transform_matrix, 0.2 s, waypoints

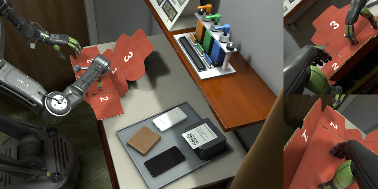R 453 -34 817, -1 1 -100, 12 99 1, 80, tips 15 -1 125, 21 94 125, 4 95 125, -12 95 122, -27 96 107. L 345 145 864, 38 -9 -92, -90 20 -39, 71, tips 15 -5 124, 21 -91 126, 4 -92 125, -12 -90 122, -27 -91 108. Base. Camera 351 -1050 1781, 21 66 -72, 96 -29 1
right matrix: -0.993 0.116 -0.008 0.453 0.116 0.993 0.010 -0.034 0.009 0.009 -1.000 0.817; gripper: 0.080; thumb: 0.015 -0.001 0.125; index: 0.021 0.094 0.125; middle: 0.004 0.095 0.125; ring: -0.012 0.095 0.122; little: -0.027 0.096 0.107
left matrix: -0.216 -0.900 0.378 0.345 -0.976 0.197 -0.089 0.145 0.006 -0.389 -0.921 0.864; gripper: 0.071; thumb: 0.015 -0.005 0.124; index: 0.021 -0.091 0.126; middle: 0.004 -0.092 0.125; ring: -0.012 -0.090 0.122; little: -0.027 -0.091 0.108
base: 0.000 0.000 0.000

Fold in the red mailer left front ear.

right matrix: -0.993 0.116 -0.021 0.452 0.116 0.993 -0.005 -0.035 0.021 -0.007 -1.000 0.804; gripper: 0.083; thumb: 0.015 0.000 0.124; index: 0.022 0.094 0.125; middle: 0.004 0.100 0.125
left matrix: -0.199 -0.910 0.364 0.364 -0.980 0.183 -0.078 0.144 0.004 -0.373 -0.928 0.857; gripper: 0.066; thumb: 0.015 -0.010 0.124; index: 0.021 -0.089 0.126; middle: 0.004 -0.088 0.125; little: -0.027 -0.092 0.109
